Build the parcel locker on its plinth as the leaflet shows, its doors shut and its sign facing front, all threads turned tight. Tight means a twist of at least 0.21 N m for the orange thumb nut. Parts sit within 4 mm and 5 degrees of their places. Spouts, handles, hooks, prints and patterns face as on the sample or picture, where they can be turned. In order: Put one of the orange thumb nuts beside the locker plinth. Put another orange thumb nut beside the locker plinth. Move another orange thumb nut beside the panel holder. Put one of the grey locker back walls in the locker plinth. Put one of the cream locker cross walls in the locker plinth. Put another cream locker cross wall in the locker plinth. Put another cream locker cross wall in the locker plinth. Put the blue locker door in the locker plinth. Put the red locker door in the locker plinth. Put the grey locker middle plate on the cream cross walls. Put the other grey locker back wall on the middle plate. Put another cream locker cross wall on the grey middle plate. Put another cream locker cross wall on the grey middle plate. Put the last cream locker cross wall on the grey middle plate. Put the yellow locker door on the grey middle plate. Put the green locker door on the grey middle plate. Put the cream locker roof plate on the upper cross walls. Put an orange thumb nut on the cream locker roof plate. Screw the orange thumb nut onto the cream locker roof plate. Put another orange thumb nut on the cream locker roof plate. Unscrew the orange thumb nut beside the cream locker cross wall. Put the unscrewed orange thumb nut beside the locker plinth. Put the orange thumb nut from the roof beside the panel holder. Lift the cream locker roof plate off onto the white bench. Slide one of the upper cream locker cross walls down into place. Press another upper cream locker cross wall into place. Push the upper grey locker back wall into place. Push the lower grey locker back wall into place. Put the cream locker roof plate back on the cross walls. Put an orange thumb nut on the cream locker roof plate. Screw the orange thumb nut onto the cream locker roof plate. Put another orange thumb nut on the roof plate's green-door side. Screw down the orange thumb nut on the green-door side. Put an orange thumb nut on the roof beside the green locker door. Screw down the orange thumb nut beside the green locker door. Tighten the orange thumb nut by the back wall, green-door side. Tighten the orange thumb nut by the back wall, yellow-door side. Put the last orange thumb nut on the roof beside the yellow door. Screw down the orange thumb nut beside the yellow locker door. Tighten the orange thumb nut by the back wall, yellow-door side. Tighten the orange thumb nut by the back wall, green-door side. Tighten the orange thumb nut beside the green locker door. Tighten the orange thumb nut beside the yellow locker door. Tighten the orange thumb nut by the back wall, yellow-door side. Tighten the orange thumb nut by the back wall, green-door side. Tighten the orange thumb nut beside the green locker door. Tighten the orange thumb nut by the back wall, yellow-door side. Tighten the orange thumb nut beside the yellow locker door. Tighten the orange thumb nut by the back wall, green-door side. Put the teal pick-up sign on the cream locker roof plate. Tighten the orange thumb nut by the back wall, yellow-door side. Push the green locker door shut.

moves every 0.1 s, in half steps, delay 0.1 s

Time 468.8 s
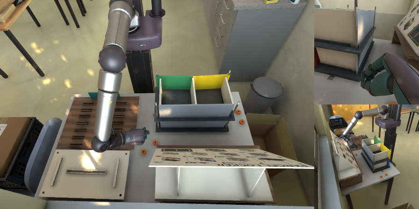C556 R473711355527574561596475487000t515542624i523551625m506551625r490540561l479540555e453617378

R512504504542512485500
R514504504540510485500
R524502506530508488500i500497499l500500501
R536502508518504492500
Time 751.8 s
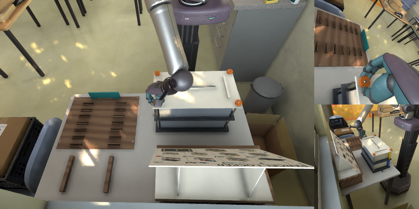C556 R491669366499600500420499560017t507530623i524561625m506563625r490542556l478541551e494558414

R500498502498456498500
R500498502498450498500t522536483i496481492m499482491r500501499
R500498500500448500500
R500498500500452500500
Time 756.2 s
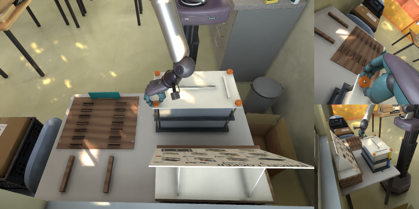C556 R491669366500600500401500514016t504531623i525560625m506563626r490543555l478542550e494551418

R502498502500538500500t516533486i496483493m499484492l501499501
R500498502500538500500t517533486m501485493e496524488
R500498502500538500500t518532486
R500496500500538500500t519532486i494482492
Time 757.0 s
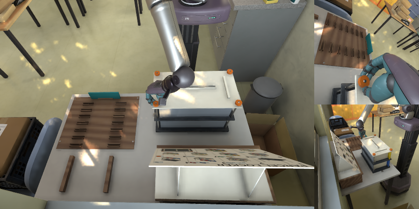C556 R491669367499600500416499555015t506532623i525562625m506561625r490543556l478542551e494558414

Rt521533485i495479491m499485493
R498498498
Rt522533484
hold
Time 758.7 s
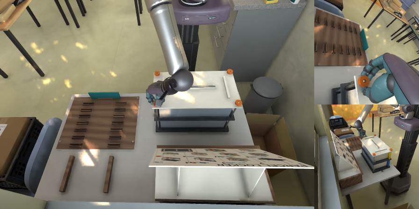C556 R491669367500600501421499561018t507530623i524564626m505561625r490543556l478542551e494558414

Rt502495500i499505500m500505500r500500501
Rt505490500i499510499m501511499r500499502l501498503
Rt507490501m501511500r500498506l501498506
Rt506495501i500503500m501506500r500499504
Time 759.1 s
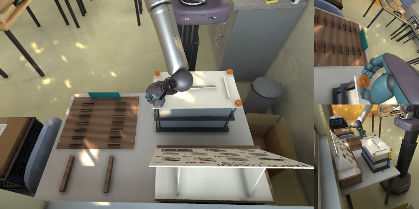C556 R491669367500600501421499562036t511521624i523573625m506571625r490542558l479540554e494559414

R500494504t503500501m500501501r500499507l500499502
R500470506498496500500r500499505l500500502
R498448512498488500500m500499500r500498503
R499442538498474500500r500500502
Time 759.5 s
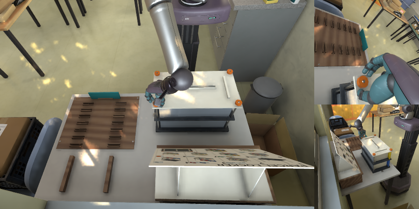C556 R491665367500600500420500560037t515521625i523572626m506573626r490540565l478539557e493555415

R501452566500462500500r500500501l500500502
R502468592500454500500
R504482606500452500500
R504492614500452500500
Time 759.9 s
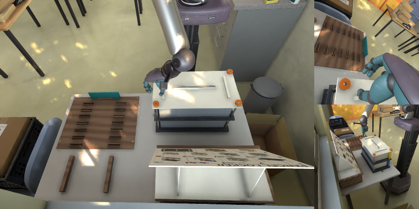C556 R491659380500600500408500539036t515521625i523572626m507572625r490540566l478539559e492542425

R504496616500452500500
R504496614502452500500e495446562
R504498612502450500500e495454560
R504504606502450500500e493464552
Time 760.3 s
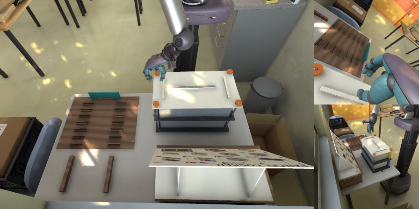C556 R492658399500600500401500511036t515521625i523572626m507572625r490540566l478539559e491532436

R504514596500454500500e489478540
R505528576500464500500
R503542554500474500500
R503550530500482498500
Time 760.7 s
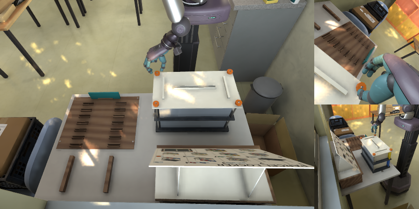C556 R492662413500600500401500488036t515521625i523572626m507572625r490540566l478539559e488531440

R502548514
R502534504500494500500
hold
hold
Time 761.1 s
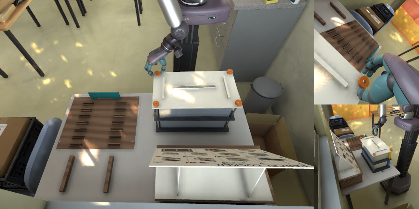C556 R493668414500600500401500483036t515521625i523572626m507572625r490540566l478539559e485537437

hold
Rt500502500i500498500m500499500
R500498502500502500500t500506500i500494500m500495500
hold
R500498502500506500500t500505500i500494500m500495500
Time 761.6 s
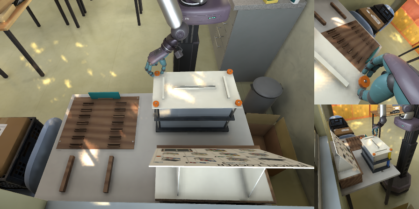C556 R493669414500600500401500483030t515524625i523568626m507569625r490540566l478539559e485538436

R502500502500510500500t500505500i500494500m500495500
R502500502500520500500t501500500i500494500m500495500
R502500502500530500500i500499500m500495500
R500500502500538500500t501508498i500495498m500497499e496510492
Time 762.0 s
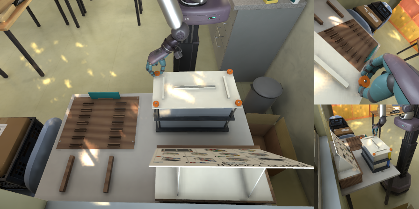C556 R493669414500600500400500491023t514526625i524564626m507564626r490540566l478539559e486538435

R502500502500540500500t502523493i498489496m499492496r500500498l501500498
R502498502500540500500t504534487i497483494m499486493r500500497
R500498502500540500500l501501497
R500498504500540500500t507533487i497483494m499485493r500500497
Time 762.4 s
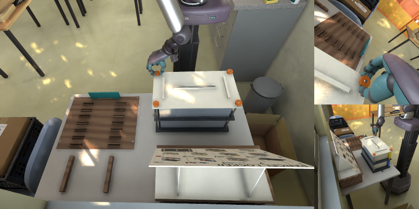C556 R493669414500600500401500513019t512529624i524563625m506563625r490540564l479539557e485540433

R500498504500540500500t509536485i497482493m499484492r500500497l501500498
R500498504500540500500r500500497l500500498
R500498504500540500500m499483492r500500497l500500498
R500498504500542500500t512535484l500500498
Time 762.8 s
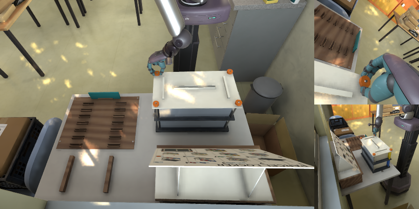C556 R493669414500600500407500536018t509530624i523562625m507564625r490540561l479540555e485541433

R502498504500540500500t514536484r500501497l500501498e488512502
R502498506500534500500
R502498506500524500500t517536484m499481491r500501498l500501498
R502498508502518498500
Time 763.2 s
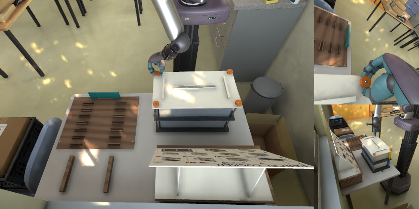C556 R492669413500600500416500554018t511530624i523560625m506565625r490541558l478541552e484543433

R504498508500516498500t511535484r500501499l500501499
R504498510500516500500
R502498502500496500500
Ri498485494r499501499
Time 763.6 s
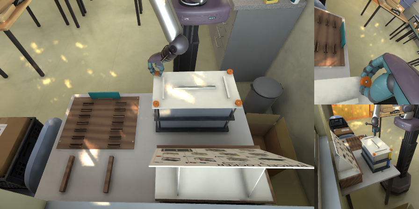C556 R492669413500600499421500561017t513530624i523560625m506565625r490542557l478542551e483543433

hold
hold
hold
R504498506500508500500
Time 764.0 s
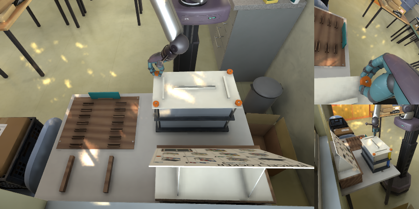C556 R492669413500600500418500557017t515530624i524560625m505565625r490542556l478542551e483543433

R504498510500516502500
R504498510500522500500
R504498510500526500500
R504498510500526500500
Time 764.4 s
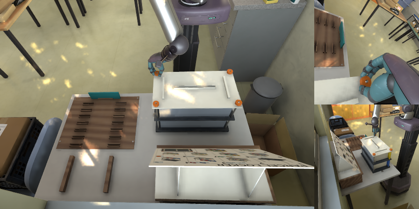C556 R492669413500600500423500563017t514530624i524559625m505565625r490542556l478542551e483544433

R502498504500498500500m500480490
hold
hold
hold
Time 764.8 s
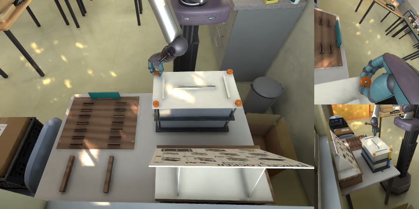C556 R492669413500600500423500564017t516530624i524560625m508565625r490542556l478542551e483544433

hold
R502498504500514500500
R502498506500526500500
R502498506500536500500
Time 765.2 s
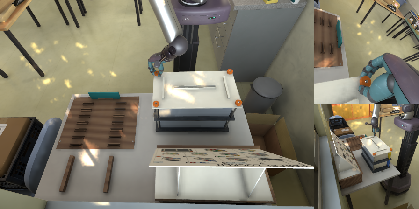C556 R492669413500600500427500568017t515530624i525560625m508565625r490542556l478542551e483544433

R504498506500538500500
R504498506500540500500
R504498506500538500500m497478490
R504496506500532498500
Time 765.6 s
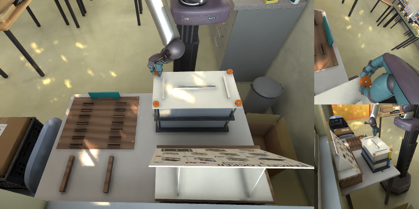C556 R492669413499600500443500582017t513530624i525559625m509566625r490542556l478542551e482545433

R504496506500524498500
R504498506500518500500
R504498506500516500500t512534484m496478489
R504496506500516500500
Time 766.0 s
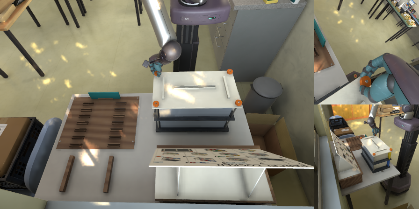C556 R492669414500600500452500588017t514530624i525559625m509565625r490542556l478542551e481546433

R504496504500516500500
R504496504500522500500
R504496504500528500500
R506496506500526500500
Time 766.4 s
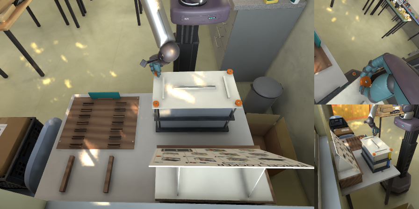C556 R492669413499600500460500592017t513530624i525559625m508566625r490542556l478542551e480546434

hold
Rt514535484i496487494
hold
R504498502500500500500
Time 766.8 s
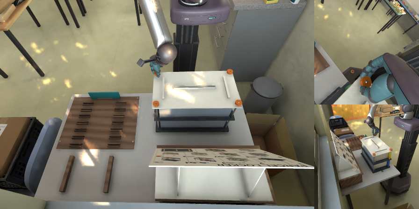C556 R492669413499600500468500595018t512530624i524559625m509566625r490542556l478542551e479547434

hold
Rt515535484i497487495m496477488
hold
hold
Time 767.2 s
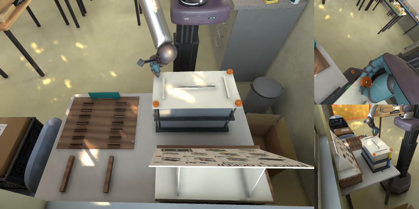C556 R492669413499600500467500594016t514530624i524560625m500562624r490542556l478542551e479547434

Rt509522493i498491497m505488495
Rt501503499i499498499m504499500
Rt499498500i500501500m503505502
Rt499496500i499503500m501506501
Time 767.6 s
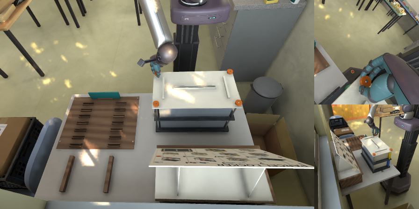C556 R492669413499600500467500594020t513529624i524562625m502564625r490542556l478542551e479547434

Rt500492500i500508500m501510501r500499501l500499501
Rt501491500i500510500m503510500r501497503l500500503
Rt502495500i499510499m503503500r500498506l500499504
R500500502i499504500m502499500l501498506
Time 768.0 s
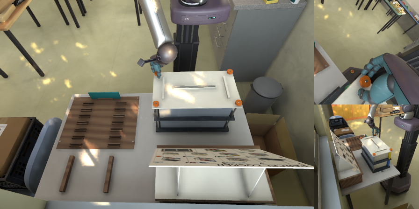C556 R492669414499600500468500595038t514520624i524572625m505575626r490540559l478541554e479547434

R502490500500496500500t501501500m501497500r500500503
R506470498500490500500i500498500r500500502l500500502
R522450490500482498500r500500502l500500502
R550448475500476498500r500500502
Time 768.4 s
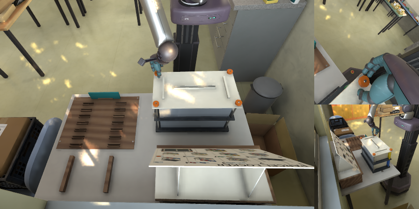C556 R493666413499600500465500594036t515521624i523572625m506572626r490540563l478540558e480546435

R581456458500470498500r500500502l501499502
R601472444500468500500r500500502
R613482438500468500500
R617490438500468500500
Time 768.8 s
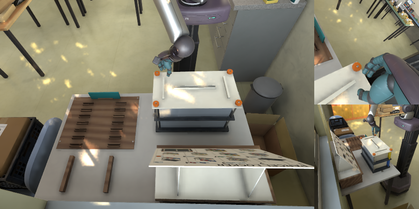C556 R508659404500600500447500585036t515521624i523572625m506572626r490540566l479539560e489542428

R619494438500468500500
R619496438500468500500
R619496436500468500500e573534431
R619498434500470500500
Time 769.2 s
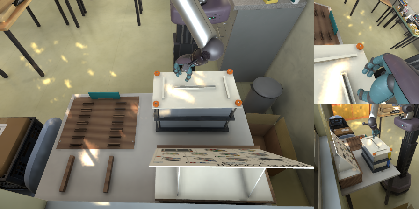C556 R528658393500600500432500574036t515521624i523572625m506572626r490540566l479539560e501546416

R619498434500468500500
R619498436498468500500
R619498436498468500500
R619498436498468500500
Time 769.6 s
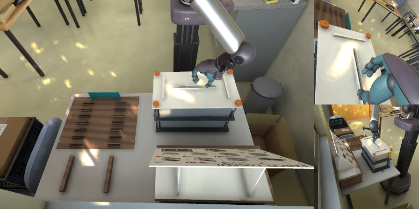C556 R548658382500600500420499560036t515521624i523572625m506572626r490540566l479539560e516552406

R617500436500468500500
R613502440500468498500
R605504444500470498500
R597508448498470498500
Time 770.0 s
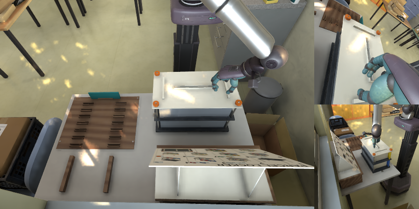C556 R568658371500600501410500544036t515521624i523572625m506572626r490540566l479539560e532559400

R583516454498472500500
R565530465498476500500
R542540477498482500500
R522548488498486500500
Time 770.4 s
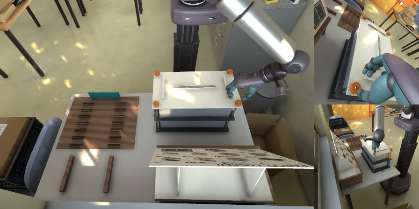C556 R580663364500600501405500531036t515521624i523571625m506572626r490540566l479539560e544565397

R508542496
R500526502
R498512502500498498500
hold
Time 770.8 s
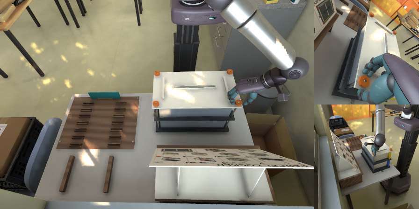C556 R582668363499600500404499527036t515521624i523571625m506572626r490540566l479539560e546569396

hold
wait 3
R496498504
R494498504
hold
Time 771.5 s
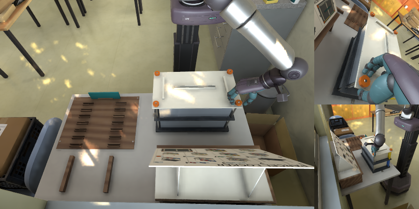C556 R581669363500600500404500527036t515521624i523571625m506572626r490540566l479539560e545569396

hold
R498498502
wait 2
Rt500504500i500496500m500495499
R498498504500498500500
R498498504500494500500t500504500m500495500
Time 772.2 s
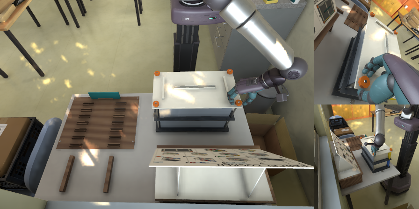C556 R581669363500600500404500527032t515523624i523570625m506570625r490540566l479539560e545569396

R498498502500490500500t500504500i500497500m500496500
R498498502500482500500i500497500m500496500
R498498502498474500500t500499500i500497500m500495500
R498498502498466500500i500497500m500496500
